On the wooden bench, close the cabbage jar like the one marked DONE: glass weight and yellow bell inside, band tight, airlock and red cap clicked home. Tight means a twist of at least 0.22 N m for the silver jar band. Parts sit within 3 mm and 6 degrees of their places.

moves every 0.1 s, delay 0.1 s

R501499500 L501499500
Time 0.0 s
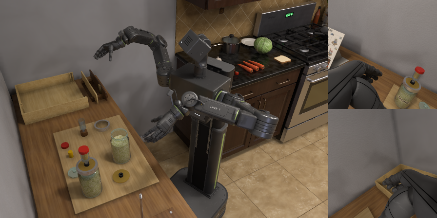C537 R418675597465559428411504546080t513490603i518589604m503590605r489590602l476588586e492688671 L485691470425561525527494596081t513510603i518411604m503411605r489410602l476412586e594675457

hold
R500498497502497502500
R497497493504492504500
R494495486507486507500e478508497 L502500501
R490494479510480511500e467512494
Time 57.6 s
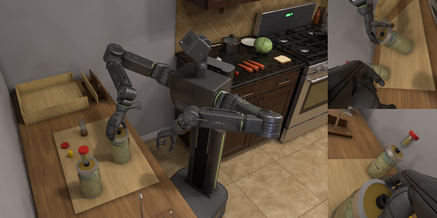C537 R446731508500600500445500416080t512488602i517592603m503590604r489586602l476585587e434670597 L500716467488595470593500463024t513486604i513435606m506464562r492466555l482467550e600675458

R500503500500503500500i500494502
R500504500500507500500
R500505501500512500500
R500505501500517500500
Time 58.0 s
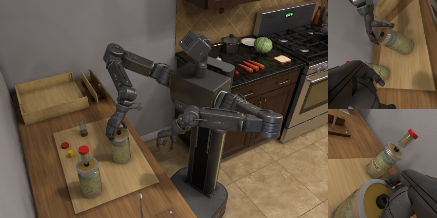C537 R446732508500600500442500419080t512487602i517591603m503590604r489586602l476585587e434670597 L500716467488595470593500463024t513486604i513435606m506464562r492466555l482467550e600675458

R501504500500521500500
R501504500500523500500e507490479
R500503500500524500500
R500503501500525500500e510487476
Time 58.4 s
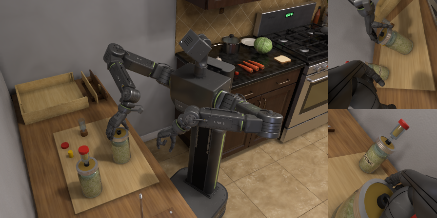C537 R446732508500600500425500433080t511487602i518592603m503590604r489586602l476585587e435668592 L501716467488595470593500463024t513486604i513435606m506464562r492466555l482467550e600675458

R500503501501526500500t504509503e513483475
R500503501501522501500
Re510488484
hold
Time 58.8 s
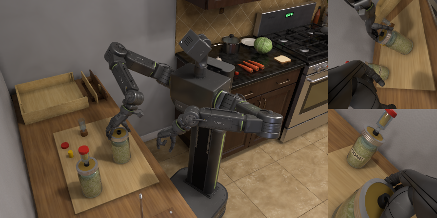C537 R446732507500600500411500454080t513488603i519592603m503590604r489586602l476585587e438663585 L501716466488595470593500463024t513486604i513435606m506464562r492466555l482467550e600675458

R499502502500503500500i497493502
Rt502510503i497492503m500499501
Rt502511503
R499502502500503500500t502513503i498491503m500498500
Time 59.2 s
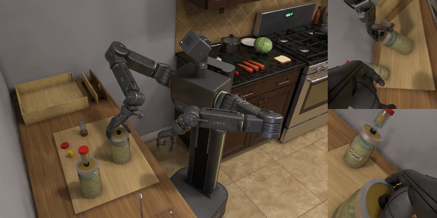C537 R446733507500600500410500457080t513488603i518593603m503590605r489586602l476585587e440661583 L501716467488595470593500463024t513486604i513435606m506464562r492466555l482467550e600675458

R499503502500509500500e509491490
R499504502500516499500e514487484
R499503502500515499500t502513503i498489503m500498500
Rt502514504i497488504
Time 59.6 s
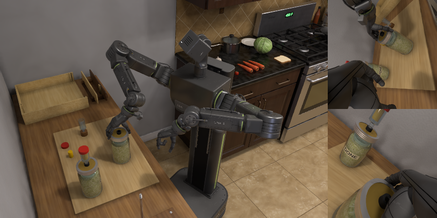C537 R446733507500600499406500466080t512489603i519592603m504589604r489586602l476585587e442659582 L501716466488595470593500463024t513486604i513435606m506464562r492466555l482467550e600675458

R499503503501505500500t503515504i497487504m500497501
Rt504517504m500496501
hold
Rt505520504i497486504
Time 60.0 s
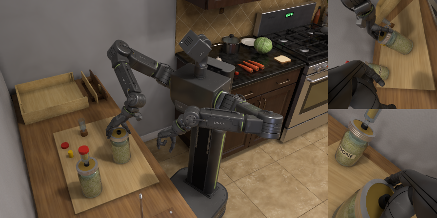C537 R446733507500600500404499471080t512488603i519593603m504589605r489586602l476585587e444658580 L501716466488595470593500463024t513486604i513435606m506464562r492466555l482467550e600675458

Rt504521504i497485504
R500504503500506499500t504522504i497484504e505496493
R500504503500513499500t504522504m500495501e513490485
R500504502500516499500t503523504i497483504m500494501r500499500e514490483
R499504502500513500500t503524504m499493501
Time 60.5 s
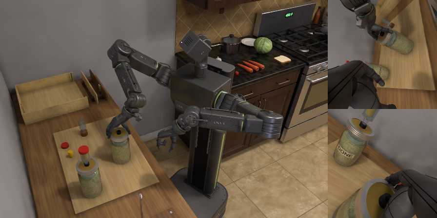C537 R446733507500600500403500475080t513490603i519592603m504590605r489586602l476585587e445656578 L501716466488595470593500463024t513486604i513435606m506464562r492466555l482467550e600675458

Rt504526504i496482505
R499504503m499492501r501496501
Rt506528504i496480505
hold
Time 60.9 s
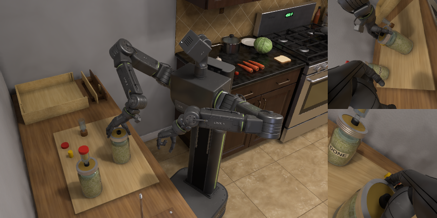C537 R446733507499600499401499485080t511490603i519593603m503589605r489586602l476585587e448654575 L501716466488595470593500463024t513486604i513435606m506464562r492466555l482467550e600675458

R500505503501503499500t506530504i496478505m500492501
R500505503501510499500t505532503i496478505e510495488
R500505503501516499500t505533503i496477505m500491501e515492483
R500505503501516499500t504534503m500490501
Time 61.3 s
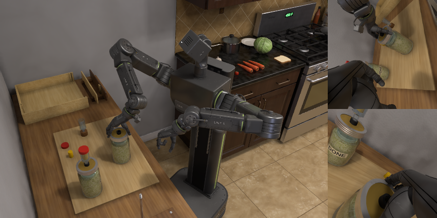C537 R446733507499600499401499487080t513490603i518592603m504589605r490585603l476585587e449654575 L501716467488595470593500463024t513486604i513435606m506464562r492466555l482467550e600675458

Rt504534502i497476505r500496501
Rt506535502i497475505m500488501
Rt507536502i497474505
Rt508537502i496474505m500487501
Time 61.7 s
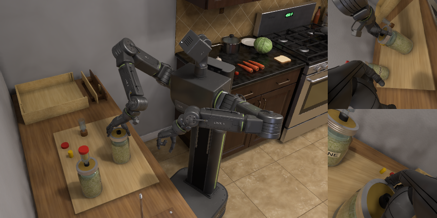C537 R446732507499600500400499499080t511491604i519592603m504590605r489586603l476585587e452651572 L501716466488595470593500463024t513486604i513435606m506464562r492466555l482467550e600675458

Rt508539502i496473505
Rt504519503i498487504m500493501r500497500
Rt499500500i500499500m499500500r500501500
Rt500499500i500500499m500501500l500501500
Ri499500500m500502499r500502500l500502499
Rt501501500i499500499m500503498r500503500
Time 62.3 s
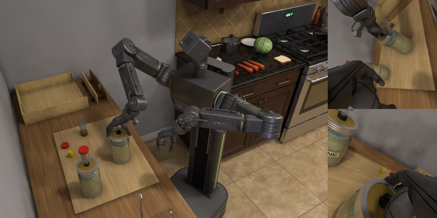C537 R446733507499600500400499500080t510487602i520595602m504590605r489587603l476585587e452652571 L500716466488595470593500463024t513486604i513435606m506464562r492466555l482467550e600675458

Rt501501501i499501499m500504498r500503499l500503498
Rt502494497i498506495m500508495r500509495l500507495
Rt501491494i497509492r500509495l501507495
Ri497509491m500504497
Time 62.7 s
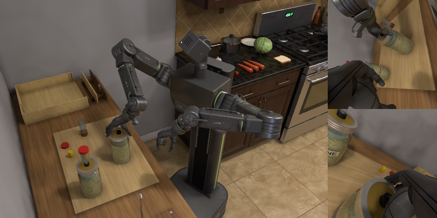C537 R446733507500600500400500501080t511484601i520597601m504595602r489591601l477587586e452652571 L500716466488595470593500463024t513486604i513435606m506464562r492466555l482467550e600675458

Rt500495496i498502495m500501500
Rt501498498i500497501r500501499l499503497
Rt501502500i500494505l499503497
Rt502503502
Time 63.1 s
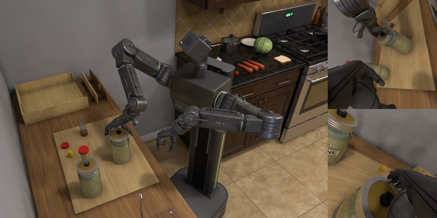C537 R446734508500600500400500501080t512477596i517603594m504599600r489598597l477592582e452652571 L500716466488595470593500463024t513486604i513435606m506464562r492466555l482467550e600675458

Rl499503497
Rt501501501
Rt499501501
R500494501l499503497e504496501
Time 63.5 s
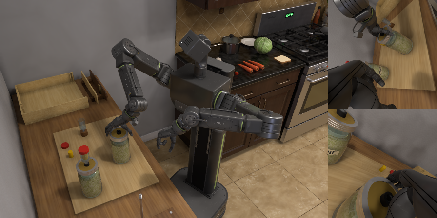C537 R446734508500600501400500501080t514480598i517598598m504599600r489599597l477593582e452652571 L500716466488595470593500463024t513486604i513435606m506464562r492466555l482467550e600675458

R500486501e510488503
R500474502e514483508
R499464503500499500500e512483514
R494462507501494501500e505487522
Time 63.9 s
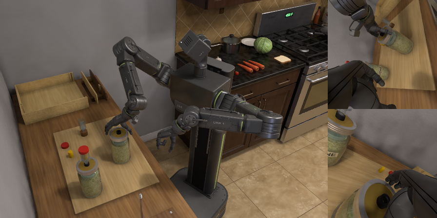C537 R446730508500600500400500501080t513481599i517598598m504599600r489599597l477594582e454649572 L500716466488595470593500463024t513486604i513435606m506464562r492466555l482467550e600675458

R484467513502488502500e496492532
R475477521504482503500
R468486526504479504500e479508545
R466493529505477504500
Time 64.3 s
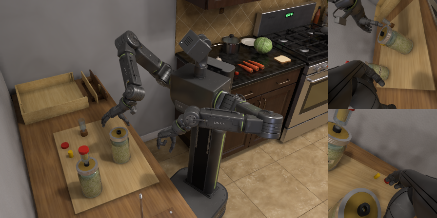C537 R442719511498600502400499490080t513481599i517598598m504599600r489599597l477594581e454645582 L501716466488595470593500463024t513486604i513435606m506464562r492466555l482467550e600675458

R464498530505477504500
R465501530505476504500e472530551
R465503530505476504500e469541552
R464505530505476505500e469551553
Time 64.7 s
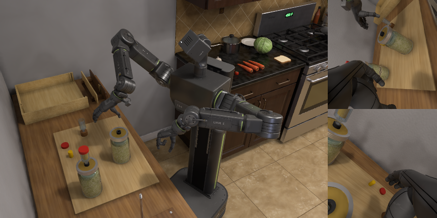C537 R430718520493600507406496465080t513481599i517598598m504599600r489599597l477594581e447651598 L500716467488595470593500463024t513486604i513435606m506464562r492466555l482467550e600675458

R464507530505477505500e473556551
R464508530505477505500e478559548
R465509530505477505500e485558546
R465510530505477505500e491557543
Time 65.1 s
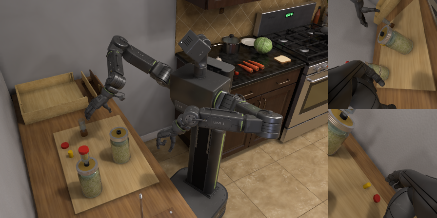C537 R419720530487599509419495441080t513481599i517598598m504599600r489599597l477594581e438668615 L500716467488595470593500463024t513486604i513435606m506464562r492466555l482467550e600675458

R465512530505477505500e496555538
R465513530505477505500e501550535
R466515530505476504500e504544529
R466516529505476505500
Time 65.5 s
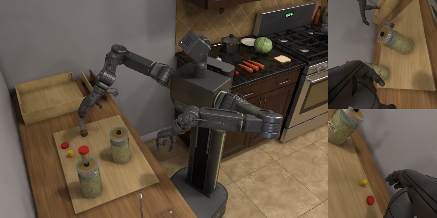C537 R407724539479597510438495422080t513481599i517598598m504599600r489599597l477594581e436686628 L500716467488595470593500463024t513486604i513435606m506464562r492466555l482467550e600675458

R467518528505476505500
R470520526505477505500
R474522524505479504500
R480523518504483504500
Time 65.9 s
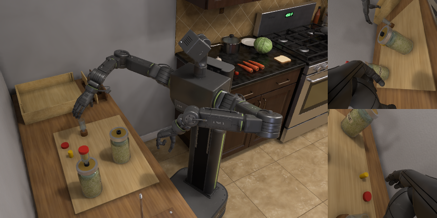C537 R396729548473596509461498408080t513481599i517598598m504599600r489599597l477594581e438697636 L500716467488595470593500463024t513486604i513435606m506464562r492466555l482467550e600675458

R488522512502489503500
R494517506501494502500
hold
hold
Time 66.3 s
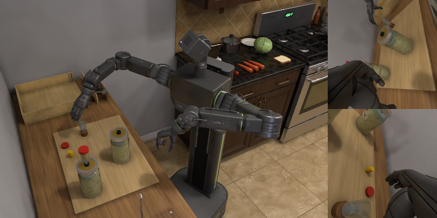C537 R390737553468595508476500403080t513481599i517598598m504599600r489599597l477594581e440700639 L500716467488595470593500463024t513486604i513435606m506464562r492466555l482467550e600675458

hold
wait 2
Rt500501500i500499501m499494501r500499500
Rt500503502i498496503m499469499r500484503l500496503
Rt500506504i497493505m500450485r501451494l501471508
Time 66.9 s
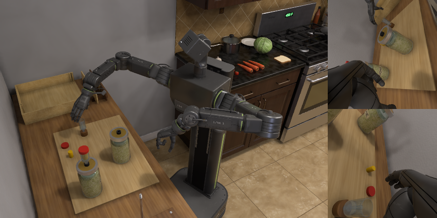C537 R390738553468594508476500403080t513481599i517598599m504598600r489598597l477594581e440701639 L500716467488595470593500463024t513486604i513435606m506464562r492466555l482467550e600675458

Rt500508504i496492504m502449469r502439469l505444493
Rm502468464r502456459l505445469
Rr502482468l504469461
Rr501497487
